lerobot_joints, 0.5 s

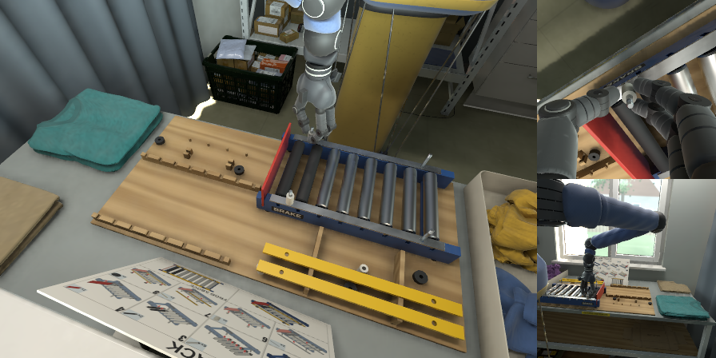R joints 91 51 -117 130 -66 -17 114, 527 -245 106, 2 4 -100, 62 78 5, 15, tips 0 -20 176, 15 18 178, -15 17 178. Torso joints 824. Base. Camera 1105 -225 653, -57 -14 -81, -24 97 0
{"j1.pos": 91.2, "j2.pos": 50.9, "j3.pos": -116.9, "j4.pos": 130.1, "j5.pos": -66.4, "j6.pos": -16.7, "j7.pos": 113.9, "grip.pos": 10, "thumb_x.pos": 0.0, "thumb_y.pos": -20.2, "thumb_z.pos": 176.4, "index_x.pos": 15.2, "index_y.pos": 17.6, "index_z.pos": 177.8, "middle_x.pos": -15.2, "middle_y.pos": 17.1, "middle_z.pos": 178.0, "t1.pos": 823.5, "forward.pos": 0.0, "left.pos": 0.0, "turn_left.pos": 0.0}

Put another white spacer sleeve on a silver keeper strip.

{"j1.pos": 95.0, "j2.pos": 50.2, "j3.pos": -115.8, "j4.pos": 130.9, "j5.pos": -68.3, "j6.pos": -12.5, "j7.pos": 114.4, "grip.pos": 14, "thumb_x.pos": 0.0, "thumb_y.pos": -22.9, "thumb_z.pos": 176.4, "index_x.pos": 15.2, "index_y.pos": 21.0, "index_z.pos": 177.8, "middle_x.pos": -15.2, "middle_y.pos": 21.3, "middle_z.pos": 178.0, "t1.pos": 821.5, "forward.pos": 0.0, "left.pos": 0.0, "turn_left.pos": 0.0}
